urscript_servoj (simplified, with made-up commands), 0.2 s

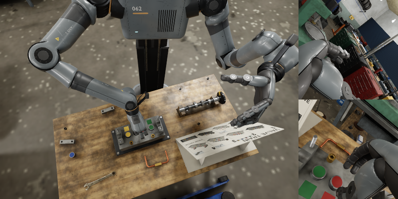R joints 69 53 -100 110 -156 46 -89, 463 -64 925, 0 6 -100, 96 29 2, 38, tips 17 19 124, 26 74 124, 6 74 124, -13 40 66. L joints 14 27 21 136 75 -70 79, 523 192 1410, 14 -99 -4, -99 -14 8, 96, tips 17 13 122, 29 -106 123, 6 -107 125, -18 -107 121. Torso joints 829. Base. Camera 720 -25 1819, -43 0 -90, 1 100 0
right: servoj([1.2067, 0.9198, -1.7383, 1.9203, -2.7284, 0.8001, -1.5576])
right: rq_move(153)
right: set_thumb([0.017, 0.019, 0.124])
right: set_index([0.026, 0.074, 0.124])
right: set_middle([0.006, 0.074, 0.124])
right: set_ring([-0.013, 0.040, 0.066])
left: servoj([0.2490, 0.4757, 0.3650, 2.3656, 1.3027, -1.2155, 1.3764])
left: rq_move(0)
left: set_thumb([0.017, 0.013, 0.122])
left: set_index([0.029, -0.106, 0.123])
left: set_middle([0.006, -0.107, 0.125])
left: set_ring([-0.018, -0.107, 0.121])
set_torso([0.829])
set_base([0.000, 0.000, 0.0000])

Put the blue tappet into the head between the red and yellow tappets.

right: servoj([1.2988, 1.0637, -1.7910, 1.9842, -2.6436, 0.7304, -1.6004])
right: rq_move(134)
right: set_thumb([0.017, 0.016, 0.124])
right: set_index([0.026, 0.078, 0.124])
right: set_middle([0.006, 0.078, 0.124])
left: servoj([0.2488, 0.4757, 0.3616, 2.3710, 1.2983, -1.2152, 1.3808])
set_base([0.000, 0.000, -0.0003])
